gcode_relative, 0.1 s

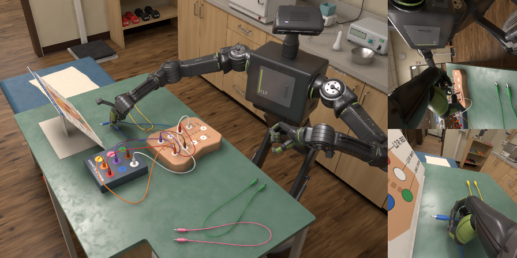R 524 -572 917, 24 -23 -94, -70 -72 -1, 0, tips 19 39 106, 21 51 108, 6 44 67, -10 40 60, -21 40 54. L 365 146 1088, 44 -59 -68, 80 60 -1, 12, tips 18 -28 106, 18 -66 107, 7 -44 74, -10 -41 66, -21 -39 60. Base. Camera 1345 589 1989, -60 -50 -62, -64 77 1

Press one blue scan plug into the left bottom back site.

T1 G91 G1 X0.1 Y0.4 Z4.8
T1 M100 (thumb) 0.2 -0.2 1.0
T2 G91 G1 X0.0 Y0.0 Z0.0 A0.0 B0.0 C0.0 S12.1
